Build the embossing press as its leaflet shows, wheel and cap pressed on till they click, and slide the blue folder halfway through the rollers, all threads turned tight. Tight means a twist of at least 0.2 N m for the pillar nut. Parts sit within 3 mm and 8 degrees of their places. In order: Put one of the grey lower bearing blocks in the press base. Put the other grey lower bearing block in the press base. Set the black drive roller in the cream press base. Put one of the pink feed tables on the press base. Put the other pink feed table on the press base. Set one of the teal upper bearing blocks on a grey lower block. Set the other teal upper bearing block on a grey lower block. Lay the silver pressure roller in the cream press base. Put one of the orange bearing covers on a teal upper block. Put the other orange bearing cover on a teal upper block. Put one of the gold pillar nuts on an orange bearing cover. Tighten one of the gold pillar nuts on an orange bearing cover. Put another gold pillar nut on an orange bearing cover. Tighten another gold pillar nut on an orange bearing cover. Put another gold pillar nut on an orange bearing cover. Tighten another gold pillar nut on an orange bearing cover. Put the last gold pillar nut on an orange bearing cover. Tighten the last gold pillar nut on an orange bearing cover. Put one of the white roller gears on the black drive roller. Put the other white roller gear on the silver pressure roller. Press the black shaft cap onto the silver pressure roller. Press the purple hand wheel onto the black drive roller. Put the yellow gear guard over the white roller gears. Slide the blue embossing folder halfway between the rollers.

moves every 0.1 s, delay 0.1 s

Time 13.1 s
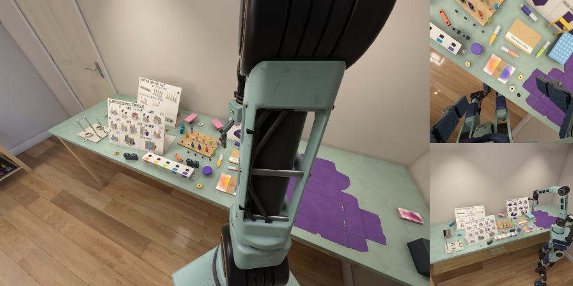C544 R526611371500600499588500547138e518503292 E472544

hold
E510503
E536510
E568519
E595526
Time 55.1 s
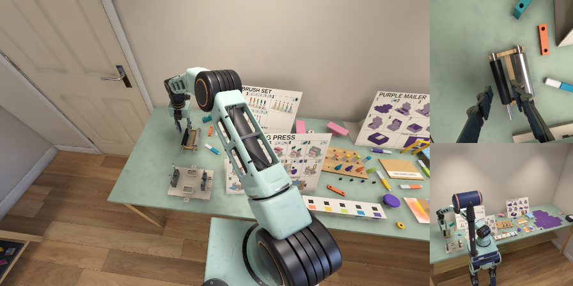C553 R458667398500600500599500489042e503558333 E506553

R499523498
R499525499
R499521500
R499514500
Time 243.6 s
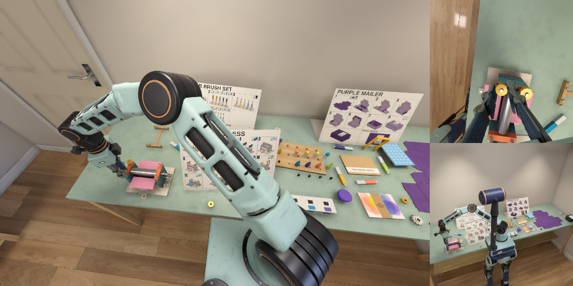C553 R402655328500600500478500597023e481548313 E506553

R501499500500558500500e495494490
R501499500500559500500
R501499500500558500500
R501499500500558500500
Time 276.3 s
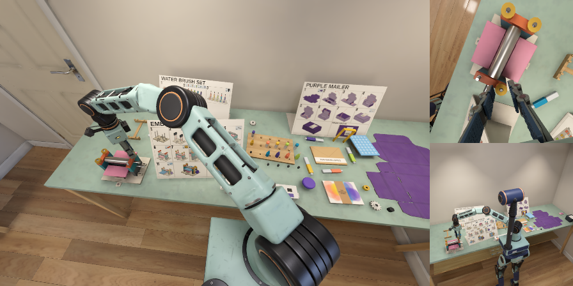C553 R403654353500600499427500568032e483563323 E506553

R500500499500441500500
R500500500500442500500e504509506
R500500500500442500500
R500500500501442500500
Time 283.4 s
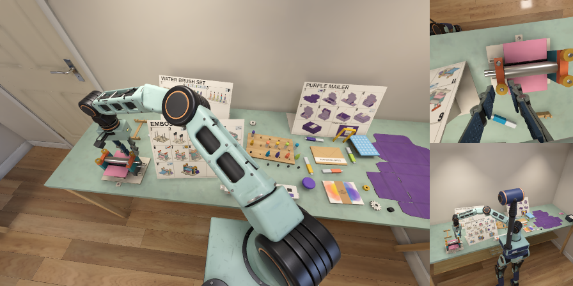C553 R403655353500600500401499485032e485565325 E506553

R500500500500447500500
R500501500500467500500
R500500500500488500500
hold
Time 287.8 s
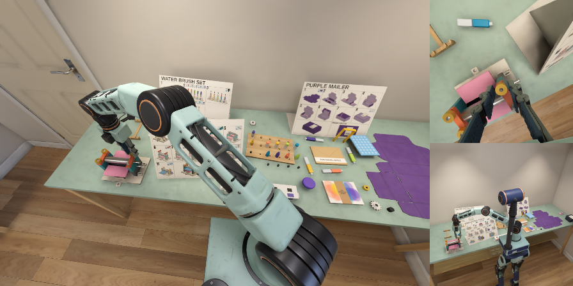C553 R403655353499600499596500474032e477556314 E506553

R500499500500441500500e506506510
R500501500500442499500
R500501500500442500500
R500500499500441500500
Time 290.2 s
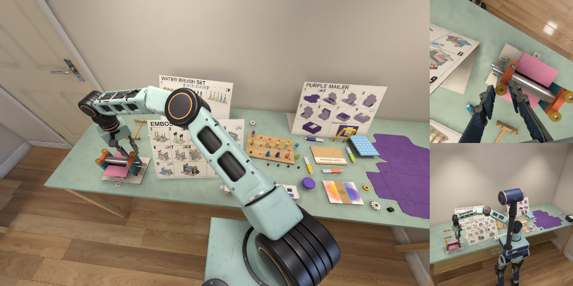C553 R403655353500600499415500447027e485568326 E506553

R500500500500549500500
R500500500500549500500
R500500500500549500500
R500500500500549500500
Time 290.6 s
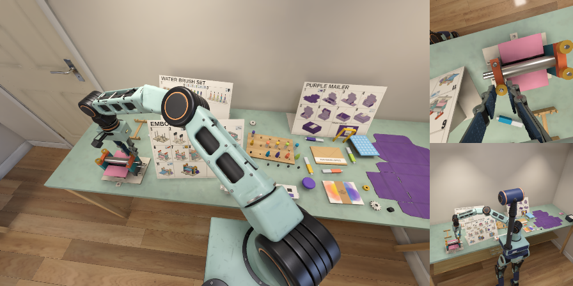C553 R403655353500600500404500528025e484565324 E506553

R501500500500549500500e498495497
R501500500500549500500
R501500500500549500500
R501500500500549500500
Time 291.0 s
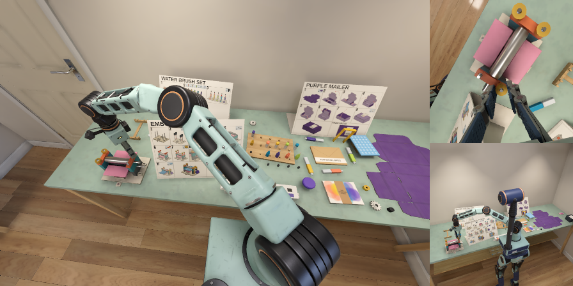C553 R403655353499600500441500581025e483563323 E506553

R501500500500547500500
R501499500499540500500e498498498
R501499500499531499500
R501499500499528499500
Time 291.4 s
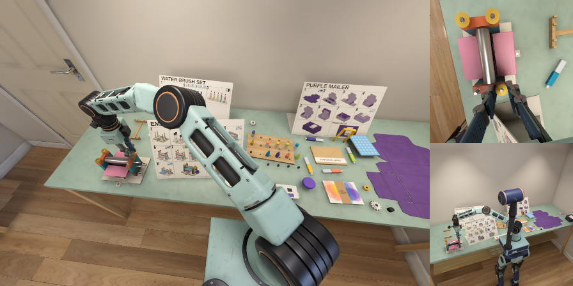C553 R403655353499600500502500600025e482561321 E506553

R501499500500527500500
R501499500500527500500
R501499500500527500500
R501499500500527500500
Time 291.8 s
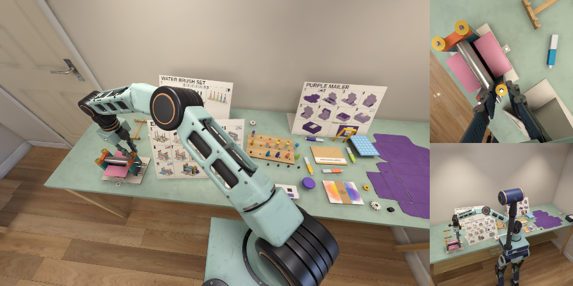C553 R403655353499600500542500591025e481560320 E506553

R501499500500527500500
R501499500499527500500
R501499500499527500500
R501499499500526500500e500498499
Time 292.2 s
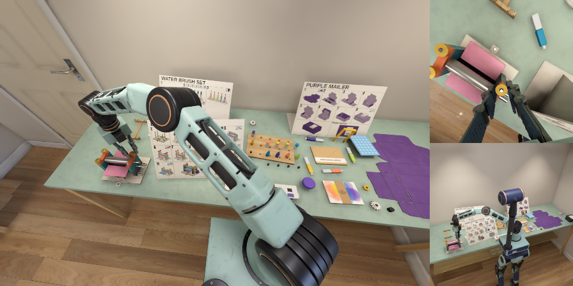C553 R403655353500600499575501566025e480558318 E506553

R501499499500526500500
R501499499500527500500
R501499499500527500500
R501499499499527500500
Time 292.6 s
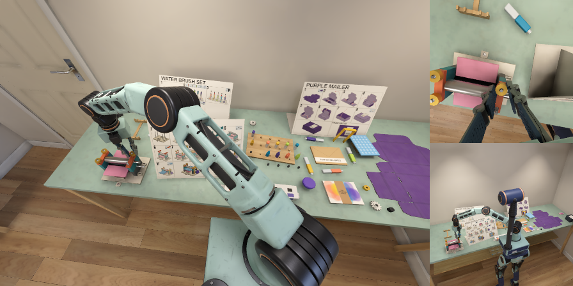C553 R403655353500600500597500525025e479557316 E506553

R501499500499526500500
R501499499500526500500
R501499499500527500500
R500499499500527500500
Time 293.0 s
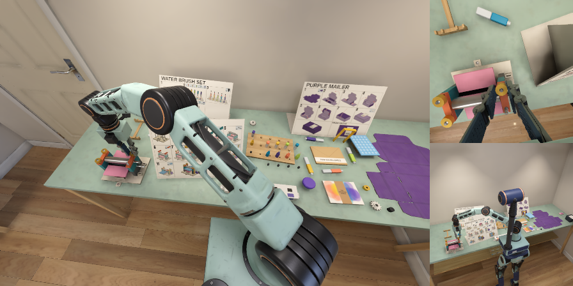C553 R403655353500600500599500490025e478557315 E506553

R500499500500527500500
R500499500500527500500
R500499500500526500500
R500499500500520500500
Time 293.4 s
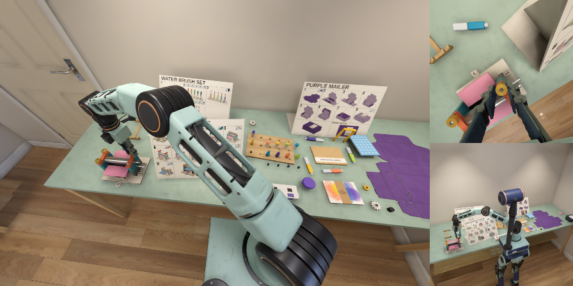C553 R403655353500600500587500451025e476556313 E506553

R500499500500513500500
R500499500500510500500
R500500500500498500500
hold
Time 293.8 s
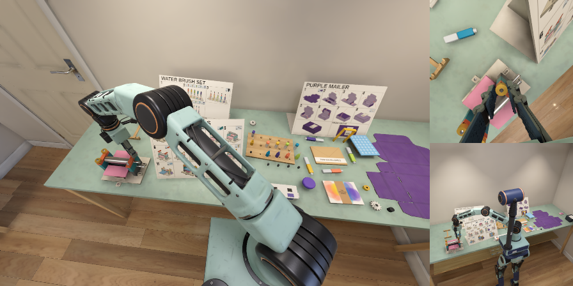C553 R403655353500600500577500436025e476555312 E506553

hold
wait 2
R500500500500499500511
hold
R500500500500500500500
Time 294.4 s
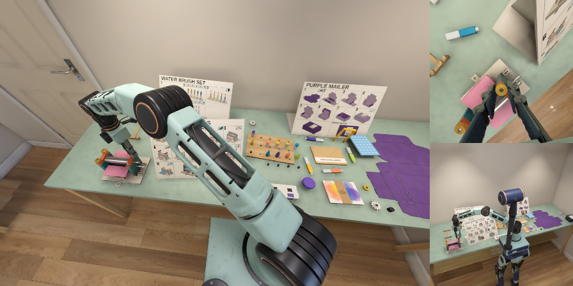C553 R403655353500600500580500440025e476556313 E506553

hold
hold
hold
R500488500500500500505
R500474500
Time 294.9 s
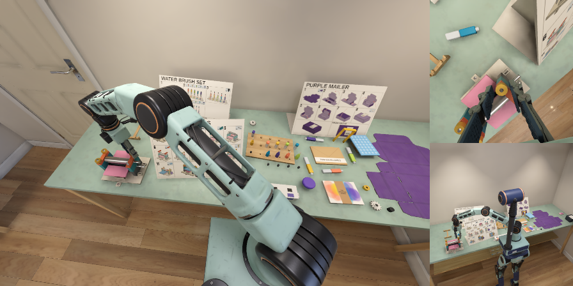C553 R403655353500600500580500440036e476556313 E506553

R502457500
R505446500
R513439500500501500500
R523439501500503500500
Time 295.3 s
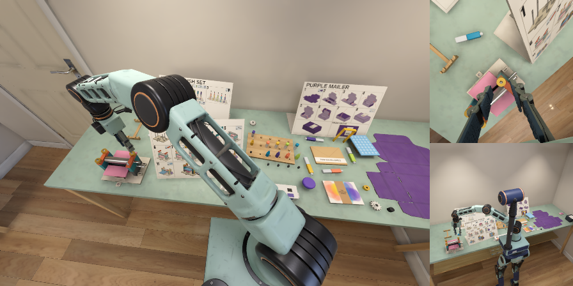C553 R405635353499600500580501440041e481543309 E506553

R537447502499505500500
R549458502499506499500
R559473503499506499500
R565486503499507499500e546463490
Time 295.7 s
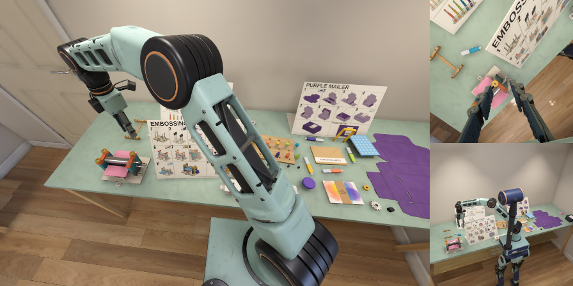C553 R419615354499600500576501435041e492529306 E506553

R567495503499508499500e544469488
R568499504499508499500
R567501503499508499500
R568501503500508499500
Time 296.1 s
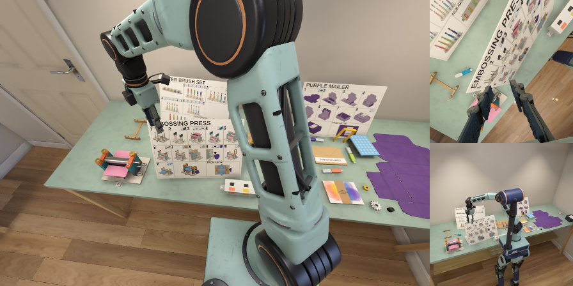C553 R448611355499600500569501427041e511514300 E506553

R567500503500508499500
R567499503499508499500
R567500503499508499500
R567500503500507499500
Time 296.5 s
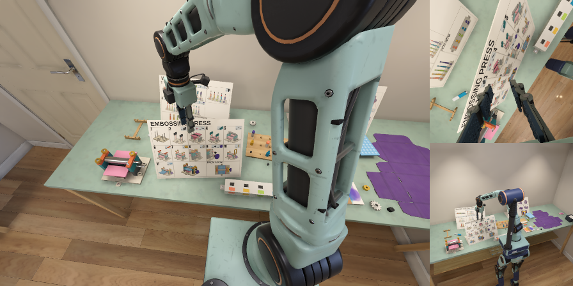C553 R478611357499600500559501419041e525506291 E506553

R566500503500507499500
R568500503499508499500
R567500503499508499500
R567500502500508499500
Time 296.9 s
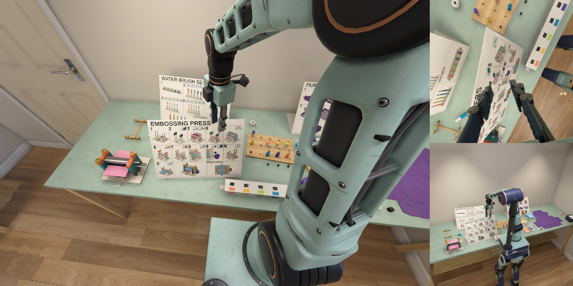C553 R511611358499600500548500412041e535502283 E506553

R567500499500508499500
R567500497500507499500
R567500495500507499500
R567500492500508499500
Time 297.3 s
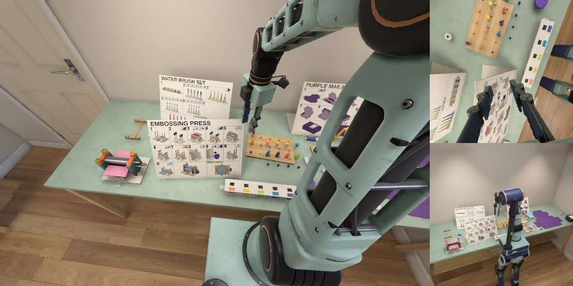C553 R537611358499600500539501408041e539501280 E506553

R566500489500508499500
R565500487500508499500
R565500484500508499500
R566501482499508499500
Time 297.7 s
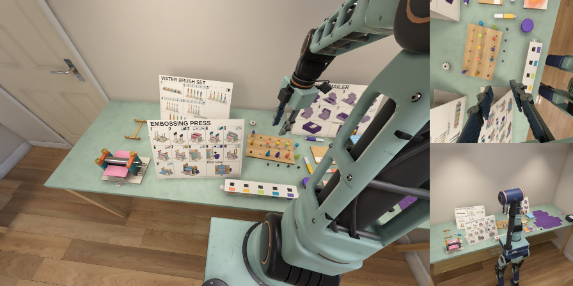C553 R570611353499600500526501403041e546501279 E506553

R565500482499507499500
R564500482500507499500
R565500481500508499500
R565500481500508499500
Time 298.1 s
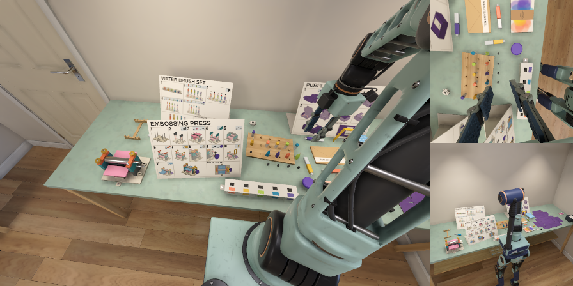C553 R595611346499600500517500401041e551502281 E506553

R564501482500508499500
R564501482500507499500e529511510
R565500482500507499500e532513509
R565500481500508499500
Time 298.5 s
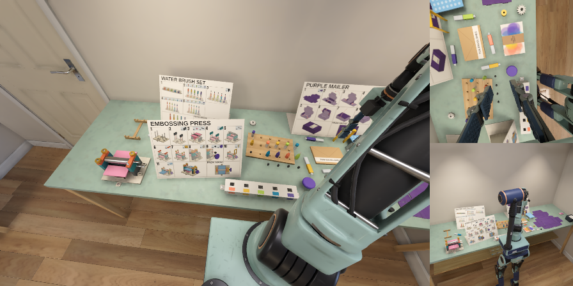C553 R623612338499600500505500400041e563506286 E506553

R565500481500508498500
R564502482500507499500
R563508482500507499500
R561518483500507499500
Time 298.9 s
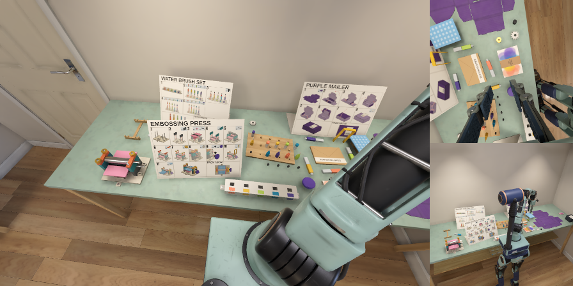C553 R652612330499600500493500400041e579515291 E506553

R552533485500506499500
R542547488500505499500
R531556492500504498500
R522562495500503498500
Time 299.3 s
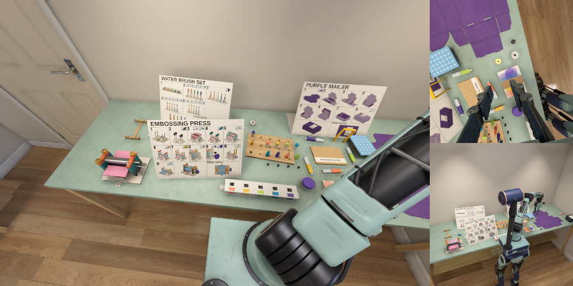C553 R677629323498600500483499401041e600535294 E506553

R514565498
R508566499
R504563500
R501557501501501499500
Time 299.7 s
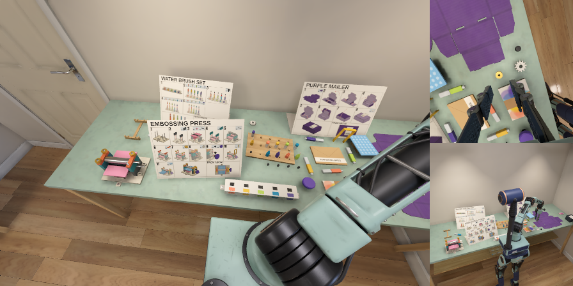C553 R682653321499600500481499402041e607547296 E506553

R500544501
R499529501
R499514501
hold
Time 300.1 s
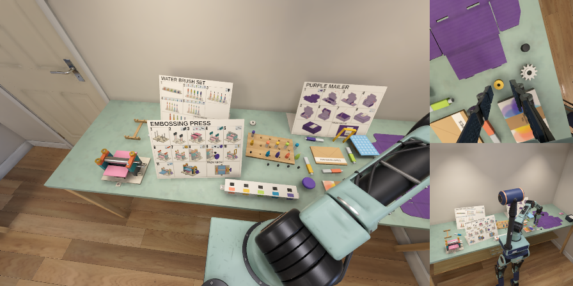C553 R683673321499600500480500402041e612558298 E506553

hold
hold
R499509505
R498517508500499499500
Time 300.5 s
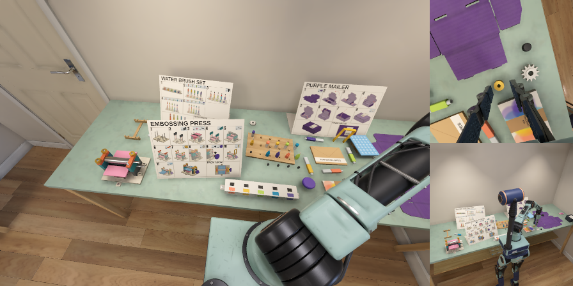C553 R683674322500600500480500402041e612558298 E506553

R498520506
R499516502
R500510500500500500500
hold
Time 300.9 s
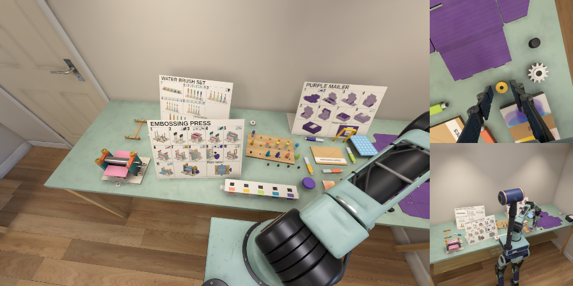C553 R682682324500600500481500402041e613563300 E506553

hold
R500500500500500500475
R500500500
hold
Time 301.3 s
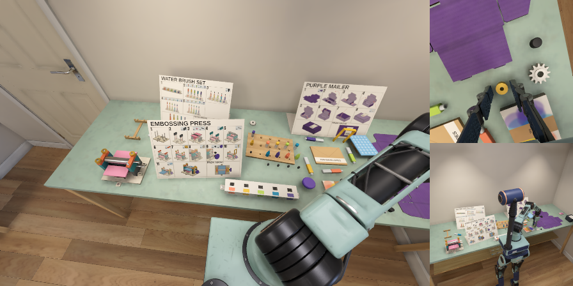C553 R682682324500600500481500402037e613564300 E506553

hold
hold
hold
R500498500
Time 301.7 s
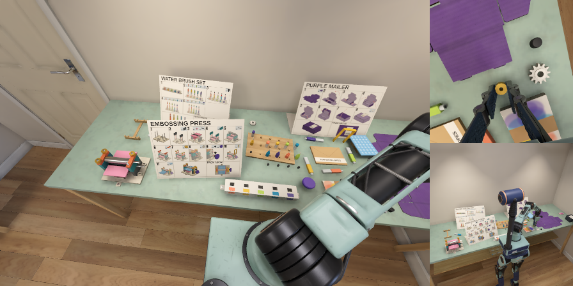C553 R682682324500600500481500402023e613564300 E506553

R500488500500500500490
R497476500500499500500
R485464501500492500500
R470459501499484500500
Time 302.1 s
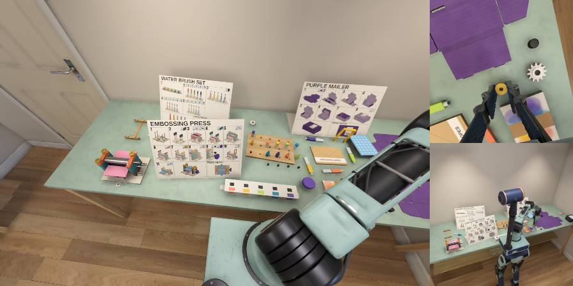C553 R682677324501600500482501402023e611559299 E506553

R454464502499475501500
R442476503499469501500
R438486503499467501500
R437491504499467501500
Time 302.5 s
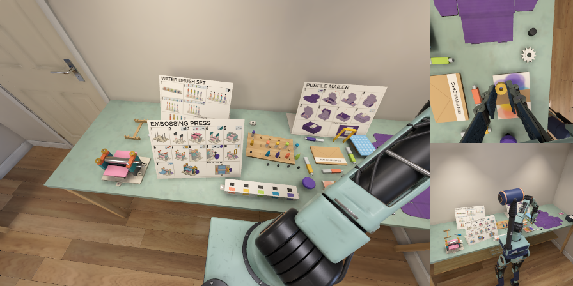C553 R663663325501600501517500401023e599537297 E506553

R438494504499467501500
R436495504499466502500
R437495503499466502500
R438496503499466501500
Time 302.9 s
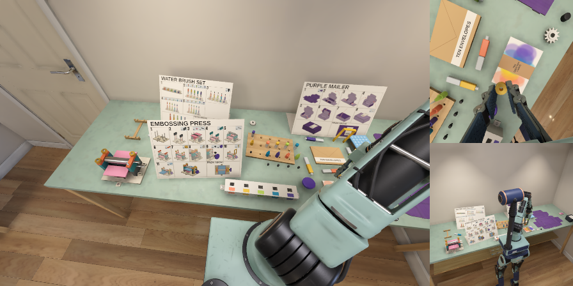C553 R635659326501600500563500422023e587522294 E506553

R437495504499466501500
R436495504500467501500
R438495504500467501500
R438495504499467501500
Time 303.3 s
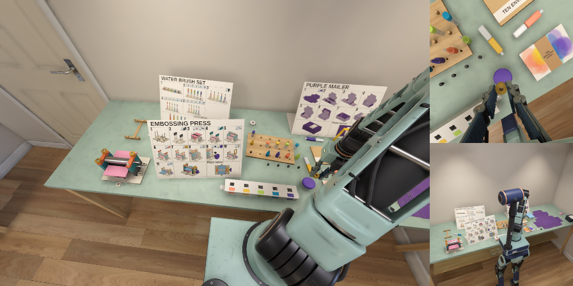C553 R604657328501600501595499470023e572512290 E506553

R438495504499467501500
R437495504500467501500
R437495504500466501500
R437495504500466501500e481493496
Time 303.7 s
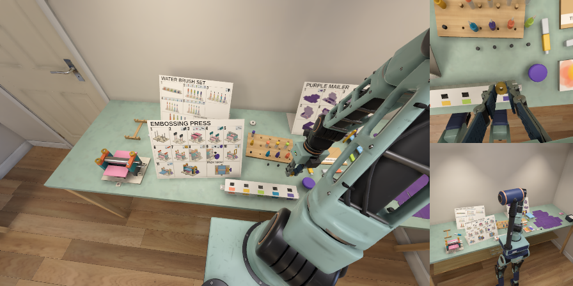C553 R580655329501600500599499514023e564508289 E506553

R437495504500467501500
R437495504500467501500
R437495504499467501500
R437496504499467501500
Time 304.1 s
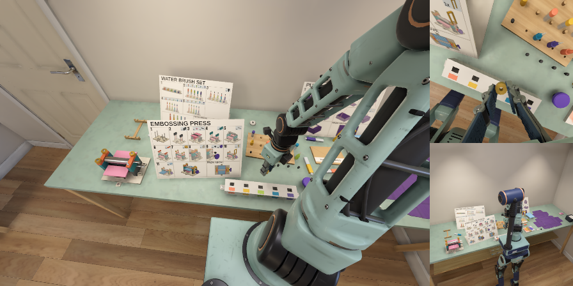C553 R553652330501600501579499562023e553505288 E506553

R437496504500466501500
R438495504500467501500
R437495504500467501500
R436495504499466501500
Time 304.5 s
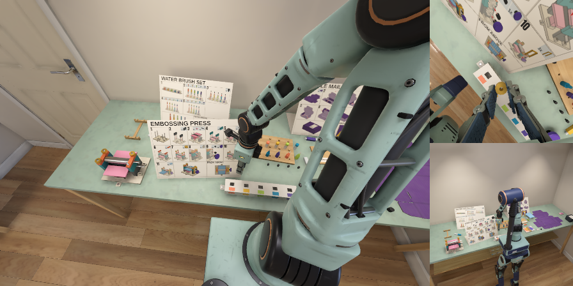C553 R525650331501600500538499592023e545505291 E506553

R438496504499467501500
R438495504500467502500
R437495503500467501500
R437495503500466501500
